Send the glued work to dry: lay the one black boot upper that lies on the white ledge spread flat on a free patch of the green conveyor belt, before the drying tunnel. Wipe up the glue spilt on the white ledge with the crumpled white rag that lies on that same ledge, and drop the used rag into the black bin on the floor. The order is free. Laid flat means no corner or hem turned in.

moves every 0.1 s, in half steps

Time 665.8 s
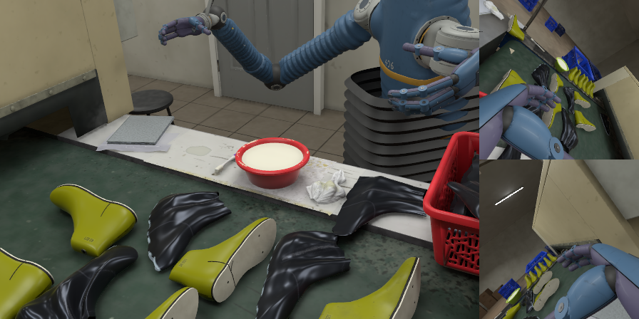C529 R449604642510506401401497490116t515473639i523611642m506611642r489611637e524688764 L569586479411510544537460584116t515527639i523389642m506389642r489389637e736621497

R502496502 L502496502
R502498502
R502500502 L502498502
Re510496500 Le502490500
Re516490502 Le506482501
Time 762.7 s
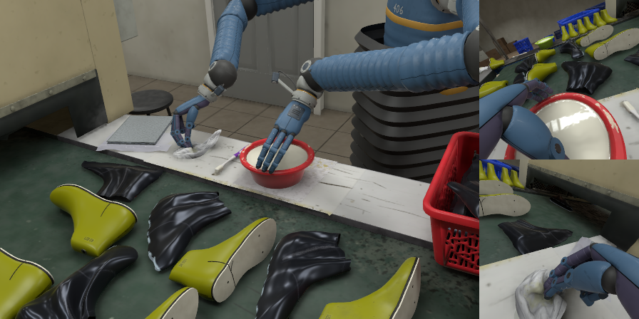C529 R448671582492590457400492503000t515535643i523543642m506547643r491536557e495602727 L507659538461592509533504594116t516550622i523365625m507364625r490365621e605573462

R523502524
R492500472
R474500435 L502508498
R472500431 L502508498
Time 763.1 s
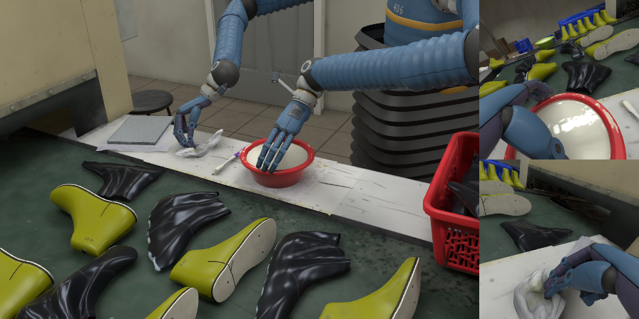C529 R449671581492590457400492502000t515535643i523543642m506547643r491536557e495602723 L508659538461592509533505594116t516550621i523365625m507364625r490365621e606573462

R482500449 Lr498504502
R492500474
L500506502
Lt496498501
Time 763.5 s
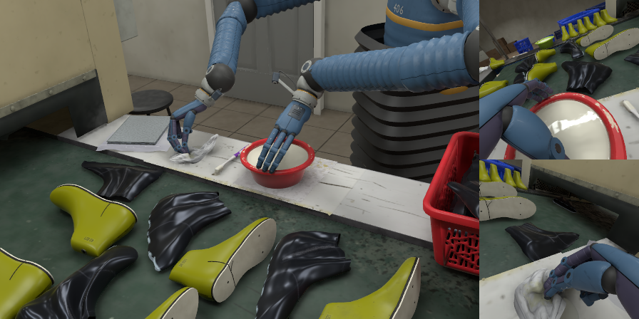C529 R446671574492590457400492503000t515535643i523543642m506547643r491536557e494603717 L508659538461592509533505594116t516550621i523365625m507364625r490365620e605573462

hold
Lr498503503
R510500512
R535500538
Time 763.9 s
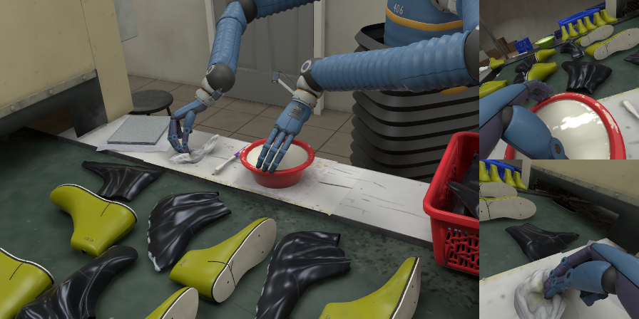C529 R447671575492590457400492503000t515535643i523543642m506547643r491536557e494603718 L508659538461592509533504594116t515550622i523365625m507364625r489364620e605573462

R553500559 L502508502
R559500560 Lt497498502r498504502
R543500533
R507500479
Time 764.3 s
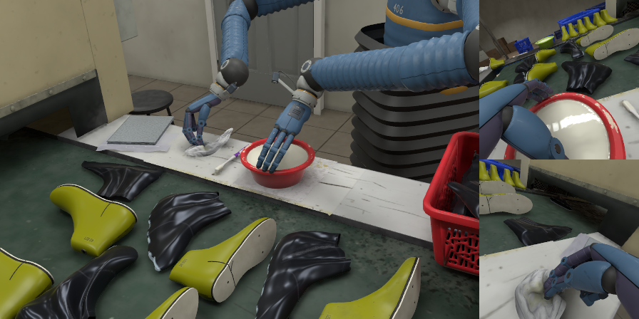C529 R457671585491590457400492503000t515535643i523543642m506547643r491536557e496604729 L508659538461592509533505594116t515550622i523365625m507364625r489364620e606573462

R478500432
R469500412
R482500436 Lt498498502
R516500499 L502506500
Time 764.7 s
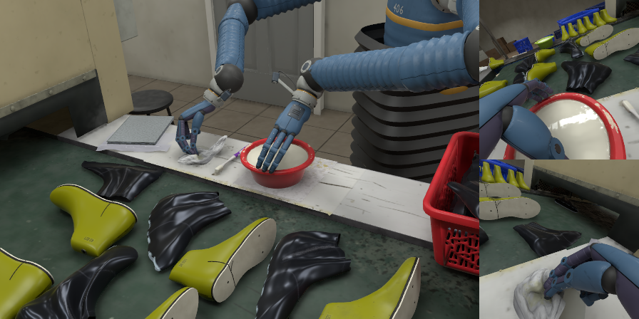C529 R452671571492590457400492503000t515535643i523543642m506547643r491536557e494604715 L508659538461592510533504594116t515550621i523365625m507364625r490364620e605573462

R546500552
R561500574
R546500552
R504500499 L500508502
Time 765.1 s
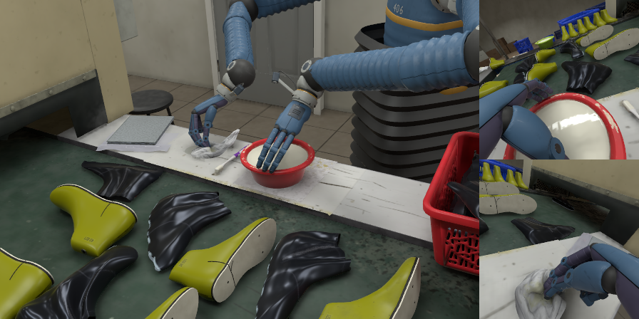C529 R462671582492590457400492503000t515535643i523543642m506547643r491536557e496605726 L508659538461592509533505594116t516550622i523365625m507364625r490364620e606573462

R467500450 L500508500
R449500427
R458500445
R488500502e499496494
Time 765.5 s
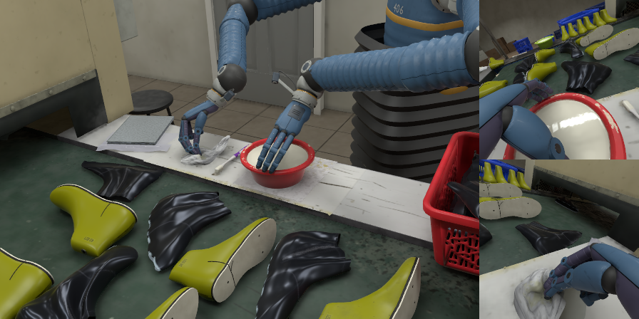C529 R454671571492590457400492503000t515535643i523543642m506547643r491536557e494604715 L508659538461592510533504594116t516550621i523365625m506364625r490364620e605573462

R516500555 L502506502498500502500t497497502
R532500582
R524500569
R492500523
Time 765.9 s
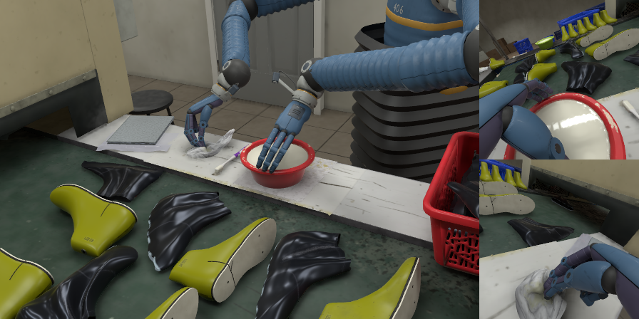C529 R458671582492590457400492503000t515535643i523543642m506547643r491536557e496603727 L508659538461592509533505594116t515550622i523365625m506364625r489364620e605573462

R463500478 Lr498504503
R443500449 Lt497497502
R447500453
R471500489
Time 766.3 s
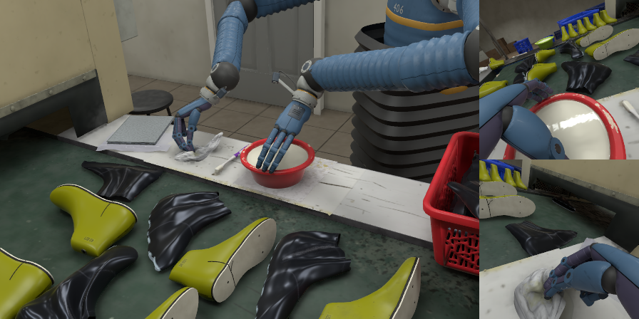C529 R448671576492590457400492503000t515535643i523543642m506547643r491536557e494603719 L508659538461591509533505594116t515550621i523365625m507364625r489364620e605573462

R499500532
R522500564
R530500565
R515500533
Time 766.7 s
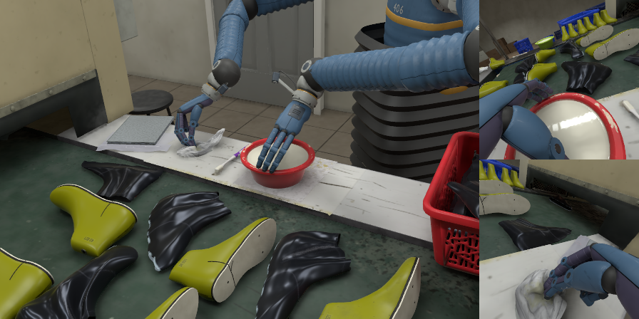C529 R450671584492590457400492503000t515535643i523543642m506547643r491536557e496603729 L508659538461592509533505594116t515550622i523365625m507364625r489364620e605573462

R492500487
R472500449
R467500438
R488500462
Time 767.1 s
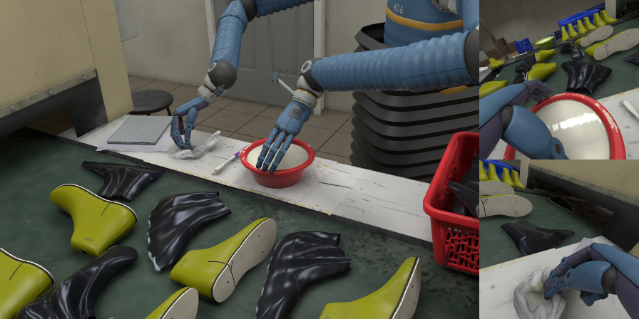C529 R447671580492590457400492503000t515535643i523543642m506547643r491536557e495603721 L508659538461591509533505594116t515550622i523365625m506364625r489364620e605573462

R514500500
R540500539
R555500551
R550500530e504502527 L500508502
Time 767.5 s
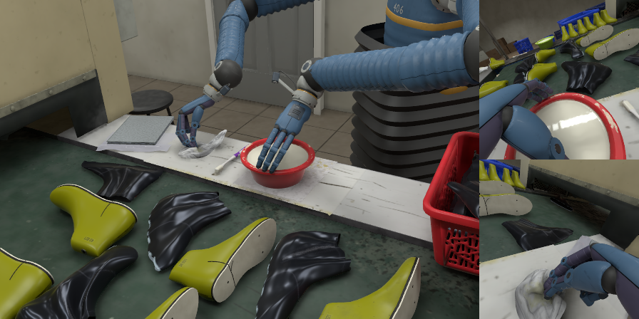C529 R453671583492590457400492503000t515535643i523543642m506547643r491536557e495603727 L508659538461592509533505594116t515550622i523365625m506364625r489364620e605573462

R534500491
R512500447 L500508500r499504502
R497500417
R488500407
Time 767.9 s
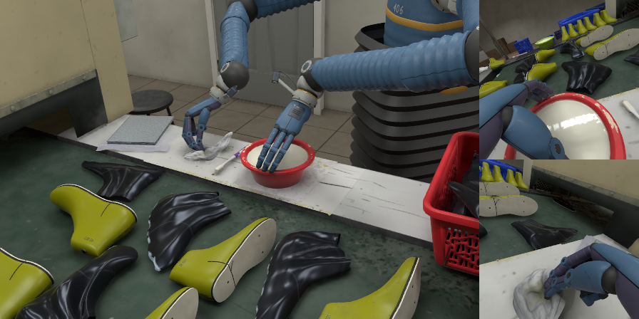C529 R456671575492590457400492503000t515535643i523543642m506547643r491536557e494604719 L508659538461591509533505594116t515550622i523365625m506364625r489365620e606573462

R489500413
R491500428
R494500448 Lr499503503
R498500473
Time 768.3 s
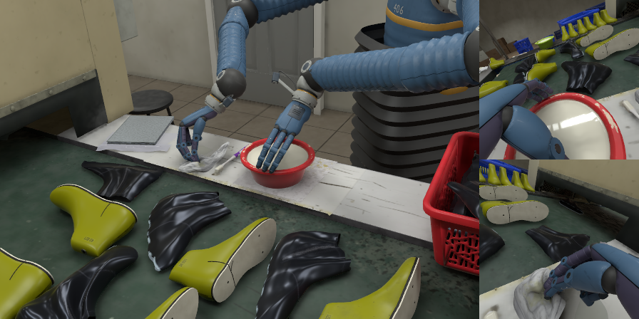C529 R454671560492590457400492503000t515535643i523543642m506547643r491536557e494605704 L508659538461592509533505594116t515550622i523365625m507364625r489364620e605573462

hold
hold
hold
hold
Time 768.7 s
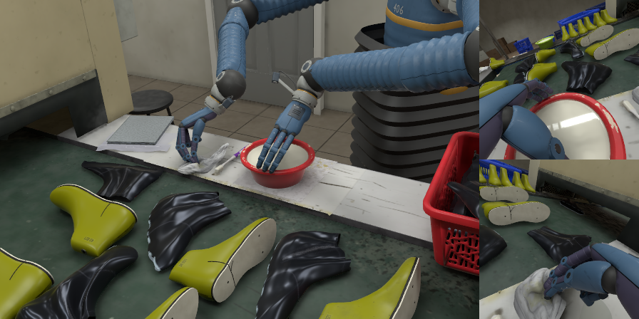C529 R454671559492590457400492503000t515535643i523543642m506547643r491536557e494605703 L508659538461592509533505594116t515550622i523365625m507364625r490364620e605573462

hold
hold
Lt497497503r498504502
hold
